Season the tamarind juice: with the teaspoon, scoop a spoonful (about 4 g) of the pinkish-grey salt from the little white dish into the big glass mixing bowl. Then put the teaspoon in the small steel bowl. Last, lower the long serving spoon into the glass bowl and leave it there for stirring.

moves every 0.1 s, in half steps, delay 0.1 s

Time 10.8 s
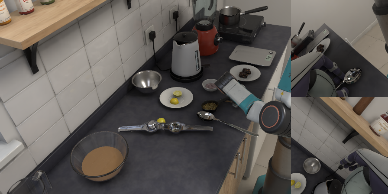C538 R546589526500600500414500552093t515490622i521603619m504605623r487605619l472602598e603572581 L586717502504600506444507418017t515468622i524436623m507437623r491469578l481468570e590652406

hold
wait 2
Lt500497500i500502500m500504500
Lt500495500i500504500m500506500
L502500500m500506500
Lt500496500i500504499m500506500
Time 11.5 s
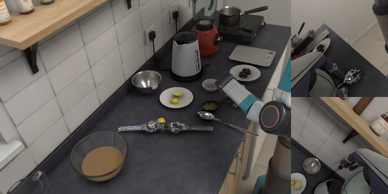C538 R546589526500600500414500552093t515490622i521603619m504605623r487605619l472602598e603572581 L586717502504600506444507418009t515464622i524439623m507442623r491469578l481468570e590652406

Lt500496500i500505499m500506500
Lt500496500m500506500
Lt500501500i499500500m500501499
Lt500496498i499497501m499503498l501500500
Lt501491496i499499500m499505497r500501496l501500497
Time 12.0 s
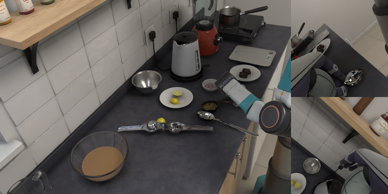C538 R546589526500600500414500552093t515490622i521603619m504605623r487605619l472602598e603572581 L586717502504600506444507418005t515463622i523441622m506446623r491469578l482468570e590652406

Ll502501496
Lt500493498i500503499r500501496
Li500504499r500501496l502500496
Lm500505498r500501496l502500496
Li500501500r500501496
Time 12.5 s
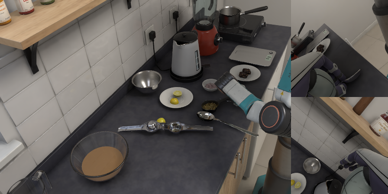C538 R546588526500600500414500552093t515490622i521603619m504605623r487605619l472602598e603572581 L586717502504600506444507418000t515457620i523444621m506449622r492470572l483469564e590652406

Lt500497499r500501496l501501496
L504498500t500501502i500496501m500500501r500498506l499499508
L510498500t500499502i500499500
L516498506i500503499
L522498518i500501500
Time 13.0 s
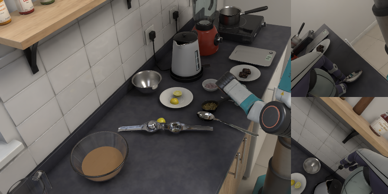C538 R546588526500600500414500552093t515490622i521603619m504605623r487605619l472602598e603572581 L588716503504600506444507418000t516458623i523443621m506448624r492468578l482468570e591652406

L526498526i500499500
L526498528
L522498524i500501499
L516500516i500504499
L508500510i500503499
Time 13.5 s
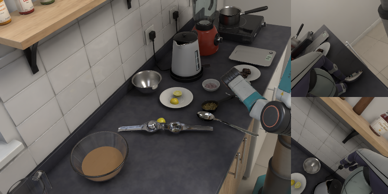C538 R546588526500600500414500552093t515490622i521603619m504605623r487605619l472602598e603572581 L594716509504600506444507418000t516457623i523443621m506447624r492468579l482468570e593656411

Li500497501
L502498500i500497501
hold
Li500502499
L500500500i500504499
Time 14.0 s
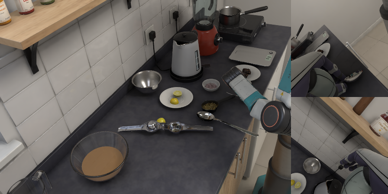C538 R546588526500600500414500552093t515490622i521603619m504605623r487605619l472602598e603572581 L594716510504600506444507418000t516457623i523442622m506447624r492468579l482468570e593656411

Lt499503499i500503499m500497499
Lt499506499i500498500m500493499
Lt499510499i500494501m500489500
Lt500509500i500492502
Lm500495500
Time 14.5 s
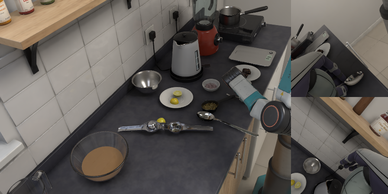C538 R546589526500600500414500552093t515490622i521603619m504605623r487605619l472602598e603572581 L594716510504600506444507418012t515465622i523439622m506438623r492468579l482468570e593656411

hold
hold
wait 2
L496500500500504500500
L490498502500510500500
L486498504502512500500
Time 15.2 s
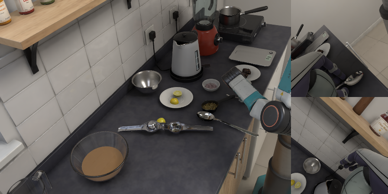C538 R546588526500600500414500552093t515490622i521603619m504605623r487605619l472602598e603572581 L593716510504600506442507419017t515468622i523436623m506436623r492468579l482468570e591656412

L488500504502512498500
L492500500
L496500496
L494500492
L494498492
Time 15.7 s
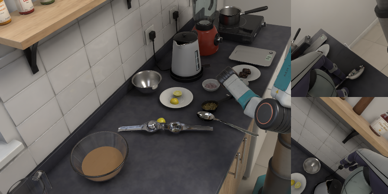C538 R546589526500600500414500552093t515490622i521603619m504605623r487605619l472602598e603572581 L591716510505600507437508423017t515468622i523436623m506436623r492468579l482468570e589655413

hold
hold
L502500500
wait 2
L502502502500504502500
L502504504498506502500
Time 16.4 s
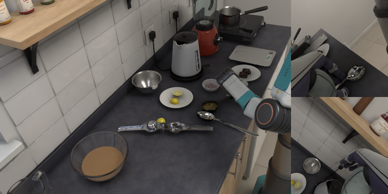C538 R546589526500600500414500552093t515490622i521603619m504605623r487605619l472602598e603572581 L590716509505600506437508423017t515468622i523436623m506436623r492468579l482468570e589655413

L502504504
L502506504500502500500
Lt499500500
hold
hold
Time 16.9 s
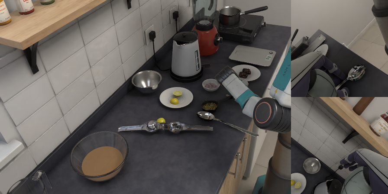C538 R546589526500600500414500552093t515490622i521603619m504605623r487605619l472602598e603572581 L591717510504600506434507425017t516468622i523436623m506436623r492468579l482468570e588655415

L502504500t499497500i500505499m500503500
Lt499496500i500506499m500505500
Lm500505500
L502502500t500496500m500505500
Li500503499m500505500
Lt500497500i500504499m500505500
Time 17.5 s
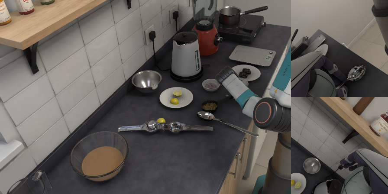C538 R546589526500600500414500552093t515490622i521603619m504605623r487605619l472602598e603572581 L591717510505600506434507425006t515464622i523442622m506443623r492468579l482468570e588655414

Lt500497500m500505500
Lt500501501i500498501m500501500
Lt500501500i500499500
Lt500496499i500501500m499503499r500501499
Lt501492497i499504499m499506497r500501496l501500497
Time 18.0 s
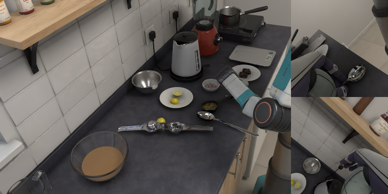C538 R546588526500600500414500552093t515490622i521603619m504605623r487605619l472602598e603572581 L591717510505600506434507425005t515464622i524444621m506445624r492468579l482468570e588655414

Ll502501496
L500504500r500501496
Lt500493498m500504498r500501496l501501496
Li500503499r500501496l501501496
Lr500501496
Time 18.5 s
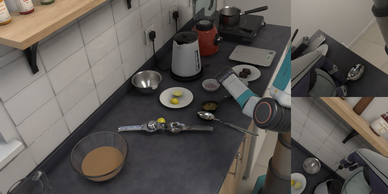C538 R546588526500600500414500552093t515490622i521603619m504605623r487605619l472602598e603572581 L591717510505600506434507425002t516462622i523445621m506446623r492470573l483470564e588655415

Lr500501496l501500497
L500500500r500501496e488494498
Le466482496
Lr500501496l500499498e450472496
L500500500e448468500
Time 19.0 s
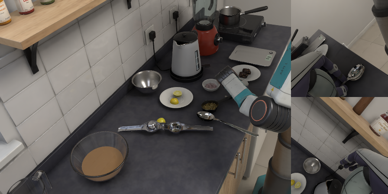C538 R546589526500600500414500552093t515490622i521603619m504605623r487605619l472602598e603572581 L591717510505600506434507425002t516462622i524445621m506446623r492471569l483470561e582652414

Le450468502
Lr500500497e452468504
Le454468506
Le456470510
L500494500
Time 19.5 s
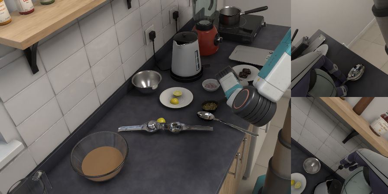C538 R546589526500600500414500552093t515490622i521603619m504605623r487605619l472602598e603572581 L591717510505600506434507425002t515462622i524445621m506446623r492471566l483469559e569643415

L502484502
L504466502
L500450502500498502500
L492448504502492508500
L486452508506484516500
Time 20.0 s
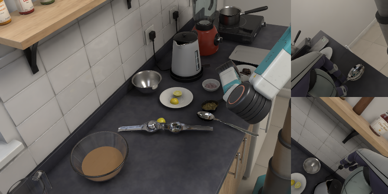C538 R546588526500600500414500552093t515490622i521603619m504605623r487605619l472602598e603572581 L590707511502600506436506423002t515463622i524445621m506446623r492471566l483469559e566640413

L482460512510478522500
L480466512510476524500
L478472512510476526500
L478474512510476526500
L478478514510476526500
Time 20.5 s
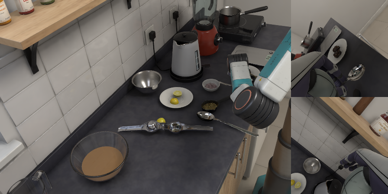C538 R546589526500600500414500552093t515490622i521603619m504605623r487605619l472602598e603572581 L583698514478597513454501411002t515463622i524445621m506446623r492471566l483469559e572641408

L478482514510476526500
L478488512508476526500
L478490512508474526500
L478494512510474526500
L480498512510476526500e548530508
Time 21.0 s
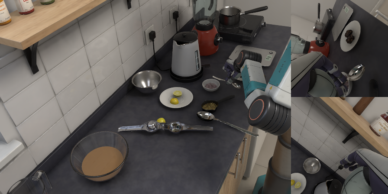C538 R546589526500600500414500552093t515490622i521603619m504605623r487605619l472602598e603572581 L576695518453587513476501403002t515463622i524445621m506446623r492471566l483469559e584650408

L480500512510476526500e550530512
L480500514510476526500e558534516
L478502514508476526500e562534520
L478500512508476526500e562532524
L478500512510476526500
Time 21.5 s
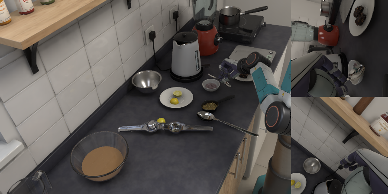C538 R546588526500600500414500552093t515490622i521603619m504605623r487605619l472602598e603572581 L569694521432573507498507400002t515463622i524445621m506446623r492471566l483469559e599658412

L478502514510476526500t499493497m500503499r499499498
L478502514508476526500
L478502514508476526500
L478502514510476526500
L476502514510476526500
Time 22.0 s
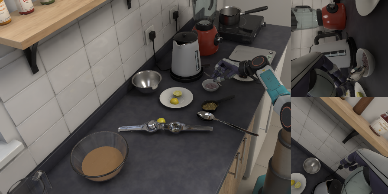C538 R546588526500600500414500552093t515490622i521603619m504605623r487605619l472602598e603572581 L562694525416554495518518403002t514462621i524445621m507445624r492471566l483469559e614665422

L478502514508476524500
L478500514508478522500e502512546
L482500512506482518500e488508538
L488500508504488514500t501494498m499505498r500500498
hold
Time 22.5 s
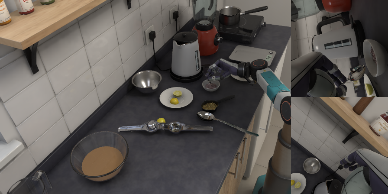C538 R546589526500600500414500552093t515490622i521603619m504605623r487605619l472602598e603572581 L557695528410538481531529409002t515462621i524445621m506445624r492471566l483469559e616667433

L500498500
L500498500
hold
Lt500493498i499504499m500505498
L498508500500502502500t500490496i499505498m500506497r500500498l501500500
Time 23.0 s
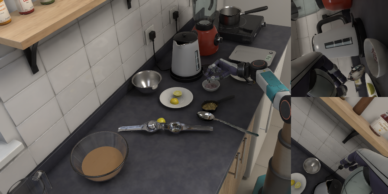C538 R546589526500600500414500552093t515490622i521603619m504605623r487605619l472602598e603572581 L557694528410538481531529409002t515462621i524445621m506446623r492471566l483469559e616667433

L496518500500504502500l501500499
L494528502500506502500t501489496r500500497
L492532504498508502500m499506497
L496528502
L500522500500502500500
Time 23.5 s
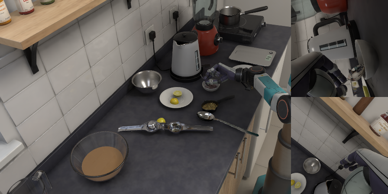C538 R546589526500600500414500552093t515490622i521603619m504605623r487605619l472602598e603572581 L555701528408537485526529408001t515462621i524445621m506446623r492471564l483469557e613667433

L502514500508502496500
L504510500514504494500
L508508498520506492500
L510508498524506490500
L510506496526506488500
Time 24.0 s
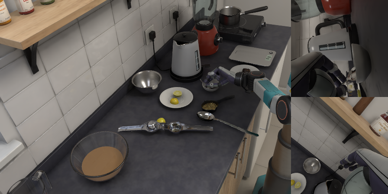C538 R546589526500600500414500552093t515490622i521603619m504605623r487605619l472602598e603572581 L557705529411545496524542413001t515462621i524445621m506446623r492471564l483469557e612667431

L512506496526504488500
L512508494524502486500
L512508492524502486500
L512506492526502488500
L512508490526504490500
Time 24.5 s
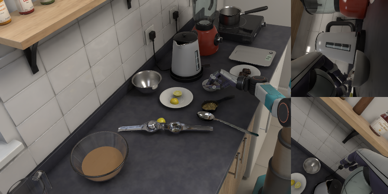C538 R546589526500600500414500552093t515490622i521603619m504605623r487605619l472602598e603572581 L560707527416554509528557423001t515462621i524445621m506446623r492471564l483469557e612666426

L512506490524502488500
L512502492520498484500
L508498496510494480500
L502496500500492478500
L500494502492488476500
